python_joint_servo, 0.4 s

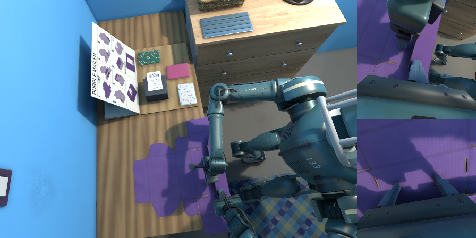R joints 83 14 -90 93 -106 87 -101, 455 7 796, 15 0 -99, 1 -100 0, 90. L joints 109 51 -124 117 -65 37 -38, 405 104 829, 5 -57 -82, -100 -7 -1, 0. Torso joints 276. Base. Camera 547 101 1822, -1 -35 -94, -99 15 -5
right.servo_j([1.440, 0.244, -1.577, 1.629, -1.843, 1.513, -1.760])
right.gripper.move(0.090)
left.servo_j([1.906, 0.890, -2.166, 2.043, -1.138, 0.651, -0.667])
left.gripper.move(0.000)
torso.move(0.276)
base.move(0.000, 0.000, 0.000)

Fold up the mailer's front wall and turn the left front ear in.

right.servo_j([1.425, 0.236, -1.590, 1.614, -1.842, 1.505, -1.768])
left.servo_j([1.877, 0.870, -2.176, 2.010, -1.153, 0.637, -0.670])
left.gripper.move(0.001)
torso.move(0.273)
